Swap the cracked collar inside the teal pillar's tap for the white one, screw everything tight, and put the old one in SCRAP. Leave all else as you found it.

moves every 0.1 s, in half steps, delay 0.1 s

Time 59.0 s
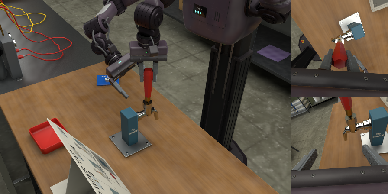C538 R495673483566547441426527438110e466637597 L502647457500600500400500491030e576548460

L502498501500420500500
L504498499500402500500
L504498499501394502500
L504498499498392501500
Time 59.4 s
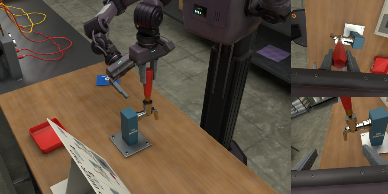C538 R495673483566547441426527438110e466637597 L502647457500600501427501432030e576552456

L502498499498392501500
L502498499498392501500
L504498499498392501500
L504498499498390501500e496510495
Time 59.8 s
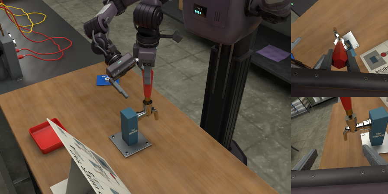C538 R495673483566547441426527438110e466637597 L502646457501600501502501400030e575558450

L503498497498392501500
L504498499498392501500e495500504
L504498499498392499500e494496508
L504498499498392499500e491498507
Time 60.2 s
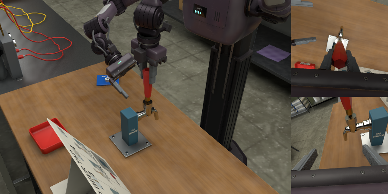C538 R495673483566547441426527438110e466637597 L502646457500600501576501434030e576560449

L504498499498392499500e493496506
L506498498498392499500e493498506
L506498498498392499500e494498508
L506498498498392499500e491500507
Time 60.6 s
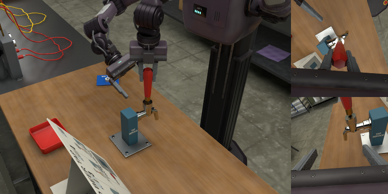C538 R495673483566547441426527438110e466637597 L502646457499600501599501512030e576560449

L506498498498392499500e490500507
L506498498499392498500e490496509
L506498498499392498500e491500505
L506498500499392498500e490498507
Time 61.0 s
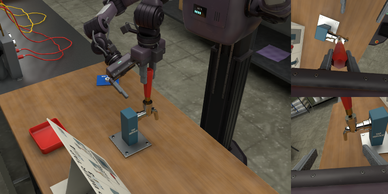C538 R495673483566547441426527438110e466637597 L502646457499600501557500582030e576559449

L506498500499392498500
L504498501499396498500e489502505
L504498501499414498500
L504498501499436498500e492506502
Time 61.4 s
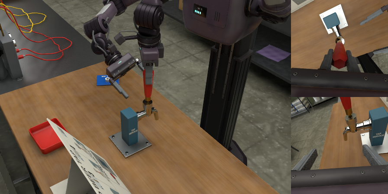C538 R495673483566547441426527438110e466637597 L502646457500600500481500598030e576560449

L504498501500464500500
L504498501
hold
hold
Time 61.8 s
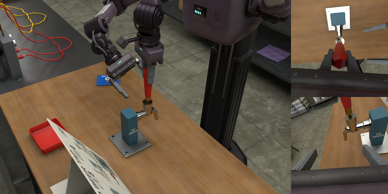C538 R495673483566547441426527438110e466637597 L502646457500600500459500591030e576560449

L504496501
L504492501
L504488499
L502488499e496490509
L502490501e497488511
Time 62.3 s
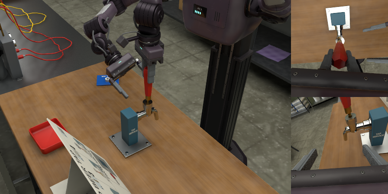C538 R495673483566547441426527438110e466637597 L502645457500600500460500592030e576560449

hold
hold
hold
R505494495517510493460 L504478499
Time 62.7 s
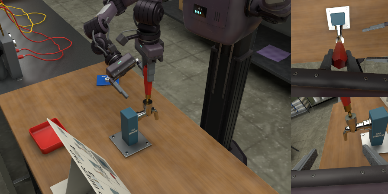C538 R495673483566547441426527438110e466637597 L502644457500600500460500592030e576558450

R507490490537522483460 L507460496501500502500
R508486485553534475460 L525462470499500513500
R509486481565544472500 L546476442497500526500
R513484478571550470460 L560492417497500534500e630518439
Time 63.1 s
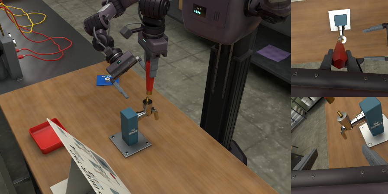C538 R495671480562555445423554467100e465637593 L505637452493600499460498592030e582556448

R513482478569556471463e479472448 L569508406498500538500e646536443
R509484479567560473500e473448454 L569514406497500540500e654556455
R505484482566562475500e473444449 L568514408495498541500e654572472
R506482484562564477500e477440446 L567512411497498540500
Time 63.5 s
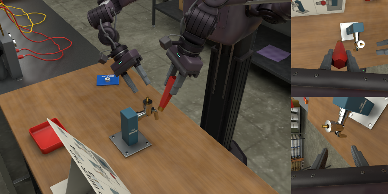C538 R497668475553570453437570533056e461632583 L519639431464593497462489592030e615564436

R506482484560568477500e481434445 L563510414496500538500e632600503
R506482484559572480500e484426444 L553508429496500530500e596590511
R508482483555574483500e492424440 L540508449498500521500e563558516
R506482484551576484500e498420440 L518502476499500511500e527524509
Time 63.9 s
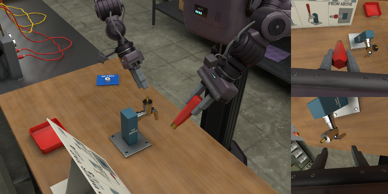C538 R499664471543582462481549585056e457617571 L532642414441581495466481592030e644584437

R502482485550578486500e506422438
R502482485547580489500e512426439 L499498504498498501500
R506482484543580492500e520420438
R508480483542582495500e528420438 L502496501500500500500
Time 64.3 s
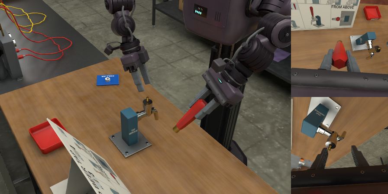C538 R500661466531591472540514591056e458600559 L533643412439579494466481592030e648588438

R506478484539586498500e537424438
R504482484535586499500e544426442
R504482484532588502500e554430439
R504482484530590504500e561436442
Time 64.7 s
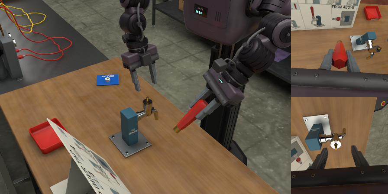C538 R501656462518597484587492548056e465582546 L534642412439579494466481592030e648587438

R506484484527588507500e569440443
R506486484524588510500e574448444
R504490486518584512500e566472446
R502508491511560509500e544500457
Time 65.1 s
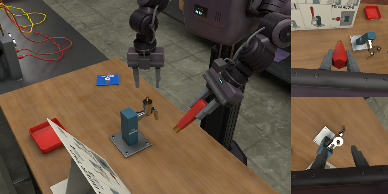C538 R502653457505600496598495480056e480569534 L534642412439579494466481592030e648587438

R501524498506534507500
R499520502503516503500
hold
hold
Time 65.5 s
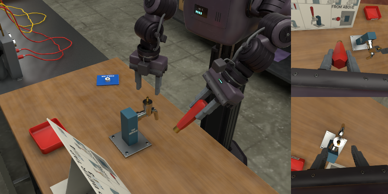C538 R502657456500600500590500457056e486570528 L533642412439579494466481592030e648587438

hold
hold
hold
R501498504 L497498505
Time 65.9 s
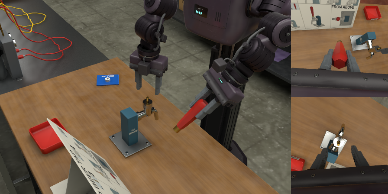C538 R502657456500600500591500458056e486570528 L534642412439579494466481592030e648587438

R502498506 L496498507
R500498506
hold
hold
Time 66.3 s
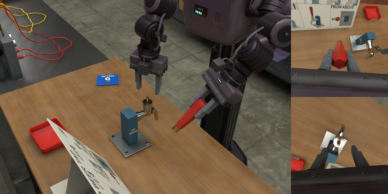C538 R502657457500600500591500458056e485570528 L533642412439579494466481592030e648587438

R499524504500500500490
R500548506
R498554507
R497548505
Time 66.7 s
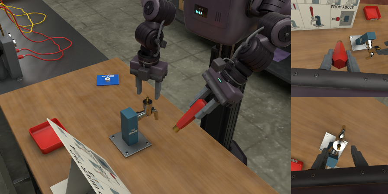C538 R502664457500600500591500458047e484573527 L533642412439579494466481592030e648587438

R499542504
R501534504
R501518504
hold
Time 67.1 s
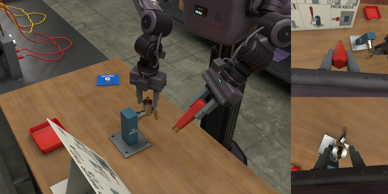C538 R502672457500600500591500458046e483578526 L533642412439579494466481592030e648587438

hold
R501498502499500498460
R501498502500500500460
R499498504500500500460
hold
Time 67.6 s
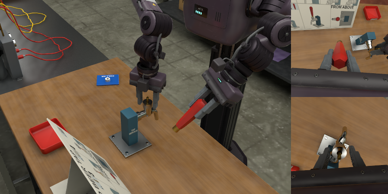C538 R502673457500600500591500458045e483579526 L533642412439579494466481592030e648587438

R501498504498500501467
hold
R501498504500500500500
hold
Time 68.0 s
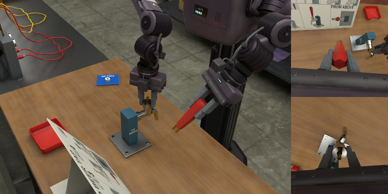C538 R502673457500600500591500458032e483579526 L533642412439579494466481592030e648587438

hold
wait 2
R501498504500476500500e511490495
R501498504500448500500
R501498504500420500500
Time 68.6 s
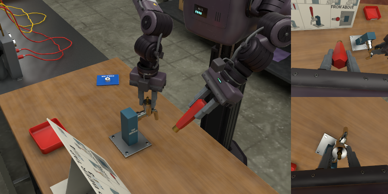C538 R502673457500600500595500470032e483578526 L533642412439579494466481592030e648587438

R501498504500400500500e521476494
R501498504500394500500
R501498504500392500500
R501498504500392500500e529472492
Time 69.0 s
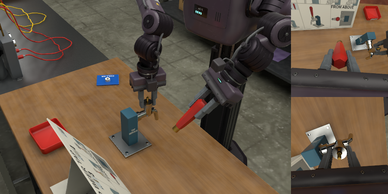C538 R502673457500600500590500543032e487572526 L533642412439579494466481592030e648587438

R501498504500392500500
R501498504500392500500e517492493
R501498504500392500500e507504494
R501498504500392500500e503504495
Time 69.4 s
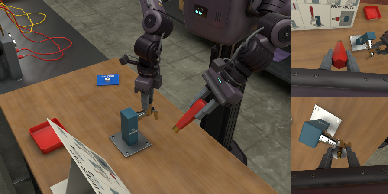C538 R502672457500600500528500596032e491567526 L533642412439579494466481592030e648587438

R501498504500392500500e505502495
R501498504500392500500e503506495
R501498504500390500500e503506495
R501498504500392500500e503504495
